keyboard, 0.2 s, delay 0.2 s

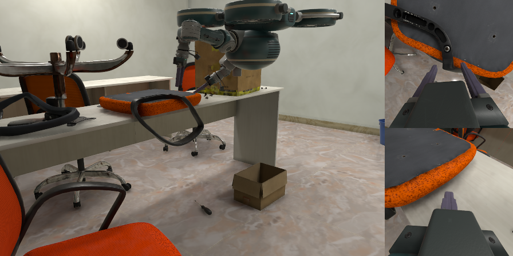R 15 267 1926, -82 57 0, 0 0 100, 0. L -74 176 1604, -15 99 3, 20 0 98, 60. Camera 1075, 0 25 97, 100 1 0

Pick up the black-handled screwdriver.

L> d1
